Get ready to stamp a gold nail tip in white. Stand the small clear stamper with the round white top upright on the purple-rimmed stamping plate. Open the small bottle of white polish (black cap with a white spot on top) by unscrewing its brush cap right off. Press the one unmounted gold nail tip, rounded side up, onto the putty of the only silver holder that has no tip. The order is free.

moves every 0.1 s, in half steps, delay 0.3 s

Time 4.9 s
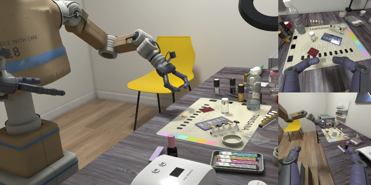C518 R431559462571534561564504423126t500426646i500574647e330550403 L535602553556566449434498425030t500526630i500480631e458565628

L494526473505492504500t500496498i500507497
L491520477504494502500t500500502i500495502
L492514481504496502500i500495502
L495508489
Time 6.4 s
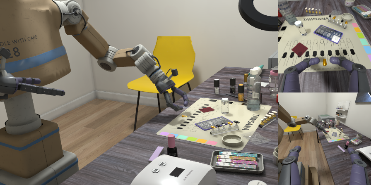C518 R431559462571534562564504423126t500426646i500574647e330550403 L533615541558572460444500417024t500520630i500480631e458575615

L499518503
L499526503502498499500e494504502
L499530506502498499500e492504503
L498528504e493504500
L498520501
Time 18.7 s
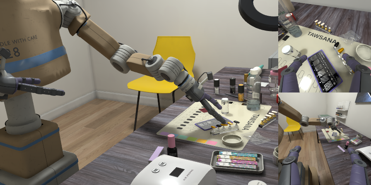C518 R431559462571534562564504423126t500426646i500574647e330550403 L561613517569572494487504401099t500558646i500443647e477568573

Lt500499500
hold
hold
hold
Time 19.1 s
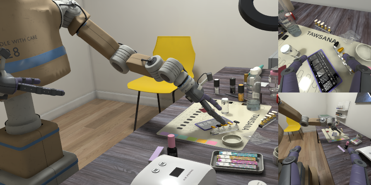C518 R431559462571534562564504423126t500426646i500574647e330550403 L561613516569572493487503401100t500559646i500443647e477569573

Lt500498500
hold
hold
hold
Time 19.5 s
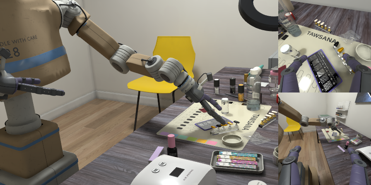C518 R431559462571534562564504423126t500426646i500574647e330550403 L561613516569572493487503401100t500559646i500443647e477569573

hold
hold
L499500503
hold
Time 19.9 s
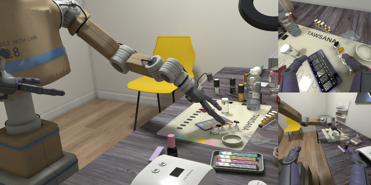C518 R431559462571534562564504423126t500426646i500574647e330550403 L561613516569572493487503401099t500558646i500443647e477569573

hold
L499498503
L499496503
L498494504
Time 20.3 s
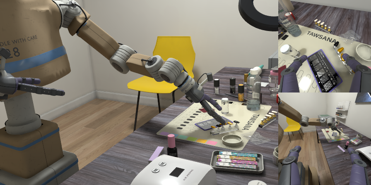C518 R431559462571534562564504423126t500426646i500574647e330550403 L561613516569572493487503401098t500557646i500443647e477569573

L498492504502500499500
L499492503t500500501
L501488502t500501500
L498484501
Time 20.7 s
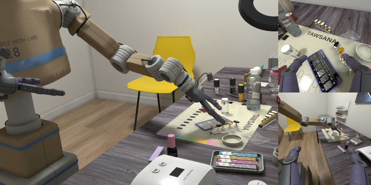C518 R431559462571534562564504423126t500426646i500574647e330550403 L561613517569572494487504401098t500557646i500443647e477569574

L498480501
L498480501
L498482501
hold
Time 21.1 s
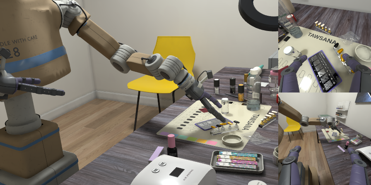C518 R431559462571534562564504423126t500426646i500574647e330550403 L561610517569572494487504401099t500558646i500443647e478568574

hold
hold
L499490503
L499484503t500494500i500505500
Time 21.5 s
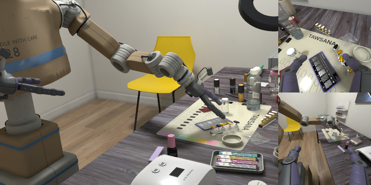C518 R431559462571534562564504423126t500426646i500574647e330550403 L561608516569572494487504401099t500558646i500443647e478568574

L498480504t500488500i500511500
L498478508500502500500t500488500i500511500
L498474516500504500500i500511500
L500472524499504498500t500496500i500512500
L500474532497506499500t500497500i500512500
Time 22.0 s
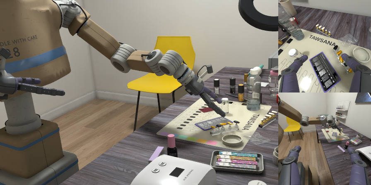C518 R431559462571534562564504423126t500426646i500574647e330550403 L561606517569572494487504401089t500553646i500447647e478568574

L498480540497508499500t500495500i500512500
L498488550497510499500t500493500i500506500
L499494559497510499500t500489500i500505500
L500496560497510499500t500492500i500501500
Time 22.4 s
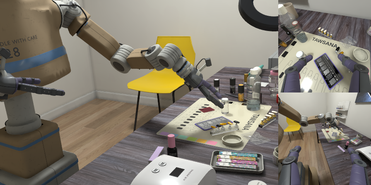C518 R431559462571534562564504423126t500426646i500574647e330550403 L561601521569572491483503401067t500544646i500461647e477570578

L499496556498510497500t500498500i500508499e480516528
L499498552498510497500t500496500i500503500e484514526
L499498549499508498500i500504499e484512516
L498498540498506501500t500492499i500507498e488508508
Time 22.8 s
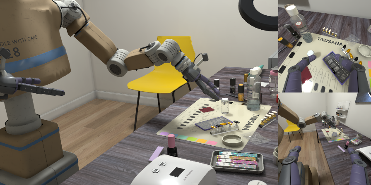C518 R431559462571534562564504423126t500426646i500574647e330550403 L561599532569571484476501403050t500534646i500468647e471575585

L497496528497506499500t500499500i500501500e493504504
L499498520t500499500i500498501
L498498516500502500500t500501500
L498498511
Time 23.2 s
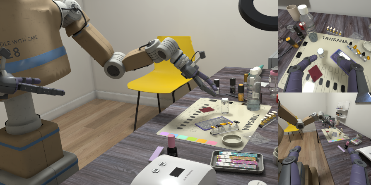C518 R431559462571534562564504423126t500426646i500574647e330550403 L561599542568570479470500405040t500530646i500473646e467578589

hold
hold
hold
hold
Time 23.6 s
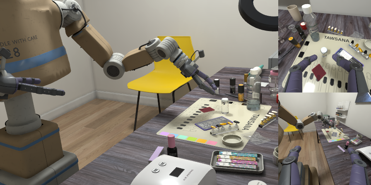C518 R431559462571534562564504423126t500426646i500574647e330550403 L561600546568570477468500405041t500529646i500472647e466579589

L503504498
L509514496
L519528497
L527538494499502498500
L529540493
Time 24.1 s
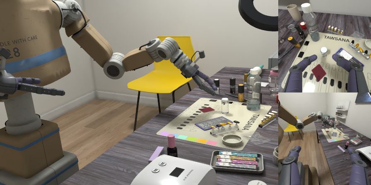C518 R431559462571534562564504423126t500426646i500574647e330550403 L562601545568570477468500405041t500529646i500471647e467578590

L529534493
L523526494
L515516497
L504506499
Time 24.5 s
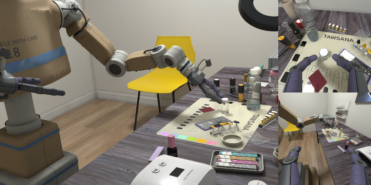C518 R431559462571534562564504423126t500426646i500574647e330550403 L568610543568570476467500406041t500529646i500471647e470576590

hold
hold
Lt500496501i500505500
hold
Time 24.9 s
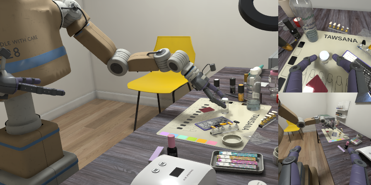C518 R431559462571534562564504423126t500426646i500574647e330550403 L571613543568569476467500406041t500529646i500471647e471575589

Lt500496500i500505500
Lt500494500i500506500
Lt500494500i500505500
Lt500495500i500505500
Lt500494500i500506500
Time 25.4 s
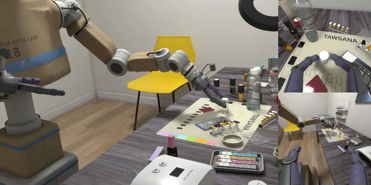C518 R431559462571534562564504423126t500426646i500574647e330550403 L570613542568569476467500406033t500525646i500476647e471575589

Lt500497499i500505499
Lt500493497i500511496
Lt500490496i500517493
Lt500489496i500517493
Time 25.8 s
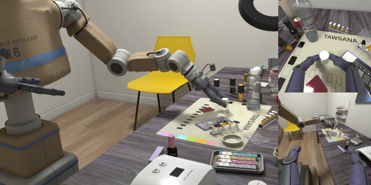C518 R431559462571534562564504423126t500426646i500574647e330550403 L570613542568569476467500406024t500520647i500479648e471575589

Lt500488496i500517494
hold
hold
L498488501
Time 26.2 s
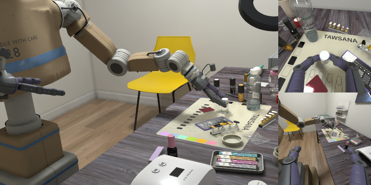C518 R431559462571534562564504423126t500426646i500574647e330550403 L570613542568569476467500406022t500519646i500481647e471575589

L497478499
L490464490
L481458476500504500500
L466468453500508500500
L451484434500510500500e490508482
L444492424500512500500
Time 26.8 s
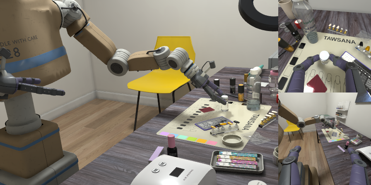C518 R431559462571534562564504423126t500426646i500574647e330550403 L570609542568569476467500406022t500519646i500481647e471575588

L447496429500512500500
L457508444500510500500
L471520464498506501500
L487524485
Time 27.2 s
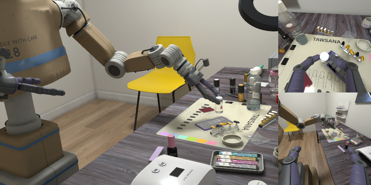C518 R431559462571534562564504423126t500426646i500574647e330550403 L559605527566569471459500409022t500519646i500481647e468577584

L495522496
L499518503
L499514503
hold
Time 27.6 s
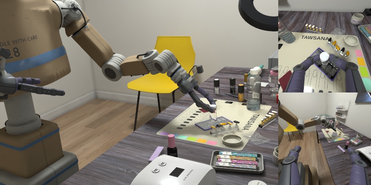C518 R431559462571534562564504423126t500426646i500574647e330550403 L554609520565569468456500410022t500519646i500481647e467578583

hold
hold
L499498503500500500500
hold
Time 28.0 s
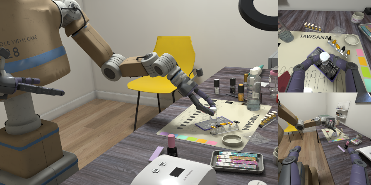C518 R431559462571534562564504423126t500426646i500574647e330550403 L554610520565569468456500410022t500519646i500481646e466579583

hold
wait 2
L498498501
hold
hold
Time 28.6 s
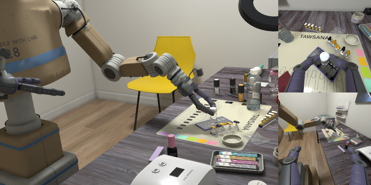C518 R431559462571534562564504423126t500426646i500574647e330550403 L554610519565569468456500410022t500519646i500481647e466579583

L499498503
L498498501
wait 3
Lt500490496i500515494
Lt500495499i500507498
Lt500501500i500499500
Lt500503500i500498500
Lt500504500i500496500
Lt500510500i500491500
Lt500508500
Li500494500
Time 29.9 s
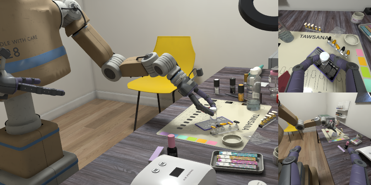C518 R431559462571534562564504423126t500426646i500574647e330550403 L554610519565569468456500410026t500522646i500479647e466579583

Li500498500
L499496503
hold
L495496503
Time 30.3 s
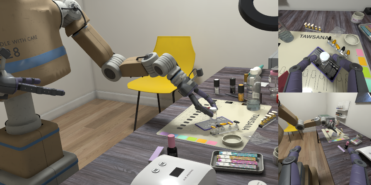C518 R431559462571534562564504423126t500426646i500574647e330550403 L554610519565569468456500410043t500530646i500471647e466579583

L488492508
L478476515
L469454521
L472452544498498494500
L482464573495492486500
L496486594494488480500e465508587
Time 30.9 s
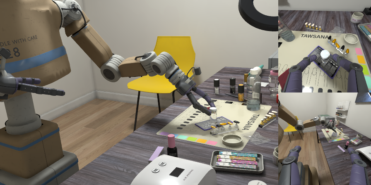C518 R431559462571534562564504423126t500426646i500574647e330550403 L552608521565569468456500410043t500530646i500471647e465580584

L511502601493486478500e465498598
L518512604491486477500e462492591
L518514601491486477500e459492571
L518514604494484477500e457494558
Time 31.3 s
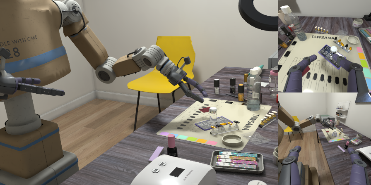C518 R431559462571534562564504423126t500426646i500574647e330550403 L548601535572562470461501408043t500530646i500471647e457583595

L516512602495482479500e463496542
L518514604496482483500
L518514601495482486500
L519516603498482489500
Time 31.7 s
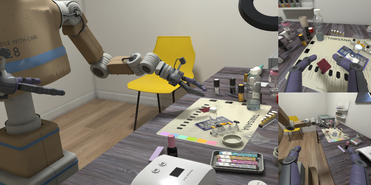C518 R431559462571534562564504423126t500426646i500574647e330550403 L553604557584548474470501404043t500530646i500471647e449581612

L518516601500482493500
L515514594499484496500
L514510578499486496500e499492513
L510508561499488496500e503494508
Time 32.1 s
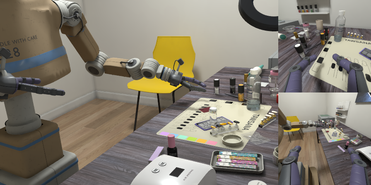C518 R431559462571534562564504423126t500426646i500574647e330550403 L557607579591538484483500401043t500530646i500471647e443580618

L505504535501492497500
L501500519
L500498507500498500500
hold
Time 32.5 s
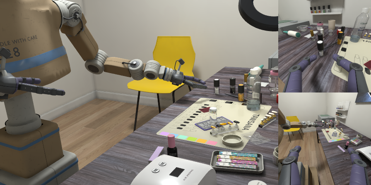C518 R431559462571534562564504423126t500426646i500574647e330550403 L561610596594535494493500400043t500530646i500471647e442579621

hold
hold
L497496499
L500498500
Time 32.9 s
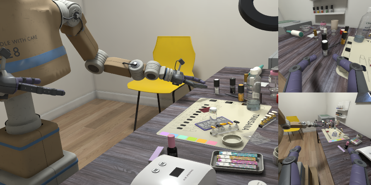C518 R431559462571534562564504423126t500426646i500574647e330550403 L561611599594535496495501400043t500530646i500471647e442579621

L506502498
L515508497
L529516497
L541522496
L541522496
L537518497
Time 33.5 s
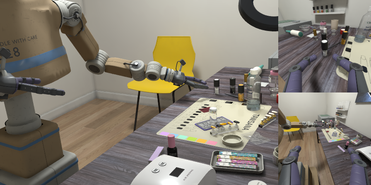C518 R431559462571534562564504423126t500426646i500574647e330550403 L563612598594535496495501400043t500530646i500471647e444579620

L529512500
L517506500
L507500500
hold
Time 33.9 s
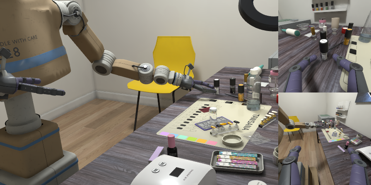C518 R431559462571534562564504423126t500426646i500574647e330550403 L572617598594534496495501400043t500530646i500471647e452579613

hold
Lt500495500i500505500
hold
Lt500495500i500505500
Lt500495500i500506500
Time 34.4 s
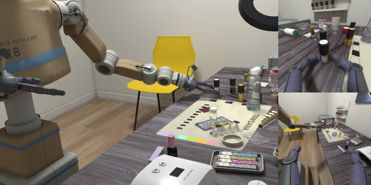C518 R431559462571534562564504423126t500426646i500574647e330550403 L575618598594535496495501400043t500530646i500471647e455579612

Lt500495500i500505500
Lt500495500i500506500
Lt500495500i500506500
Lt500495500i500506500
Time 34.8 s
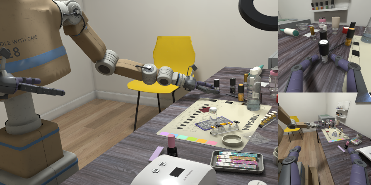C518 R431559462571534562564504423126t500426646i500574647e330550403 L575618598594535496495501400031t500524646i500476647e455579612

Lt500498499i500503499
Lt500486494i500521491
Lt500475487i500536479
L497496499499500498500t500469483i500543472
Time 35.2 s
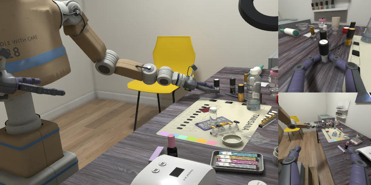C518 R431559462571534562564504423126t500426646i500574647e330550403 L575618598594535496495501400021t500519647i500481647e455579612

hold
hold
hold
hold
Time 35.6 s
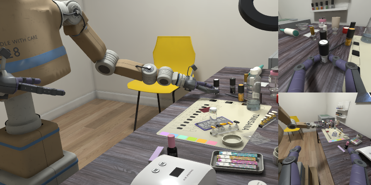C518 R431559462571534562564504423126t500426646i500574647e330550403 L574618598594534495495500400017t500517645i500483646e455579612

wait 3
L499498498
hold
hold
R500496500503500501500t500502500i500498500 L496484501
R504496499507498500500t500512500i500488500 L493470500
R512494497513494498500 L486450493
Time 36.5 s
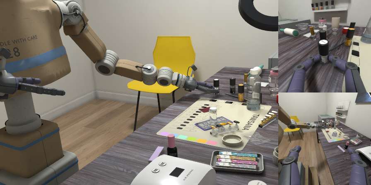C518 R431559462571534562564504423126t500426646i500574647e330550403 L575618597594534495495500400017t500516645i500483646e455579611

R519492497519492499500t500510499i500489499 L478434481500504500500e481492532
R528490495527490501500t500507499i500490499 L464436457500510500500e477494530
R534488496534486501500t500506500i500489500 L452452429500514500500e472502516
R537488497540482502500t500506500i500488500 L447470415500516500500e475508502
